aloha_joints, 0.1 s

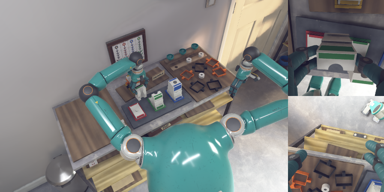R joints 138 119 -83 121 116 -108 -87, 342 -407 182, 1 0 -100, -53 85 -1, 99, tips 0 -59 145, 12 57 147, -12 57 147. L joints 135 63 -84 99 -67 93 -4, 496 128 153, 0 0 -100, 37 -93 0, 52, tips 0 35 145, 12 -34 147, -12 -34 146. Torso joints 376. Base. Camera -364 192 1117, 64 -6 -77, -19 -98 -8
[2.358, 1.106, -1.475, 1.721, -1.161, 1.625, -0.070, 0.42, 0.000, 0.035, 0.145, 0.012, -0.034, 0.147, -0.012, -0.034, 0.146, 2.403, 2.070, -1.442, 2.118, 2.016, -1.882, -1.515, 0.78, 0.000, -0.059, 0.145, 0.012, 0.057, 0.147, -0.012, 0.057, 0.147, 0.376, 0.000, 0.000, 0.000]

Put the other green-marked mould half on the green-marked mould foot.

[2.384, 0.987, -1.477, 1.664, -1.150, 1.603, -0.073, 0.30, 0.000, 0.003, 0.134, 0.012, -0.008, 0.140, -0.012, -0.008, 0.140, 2.408, 2.071, -1.436, 2.116, 2.020, -1.888, -1.514, 0.79, 0.000, -0.059, 0.145, 0.012, 0.057, 0.147, -0.012, 0.057, 0.147, 0.374, 0.000, 0.000, 0.000]
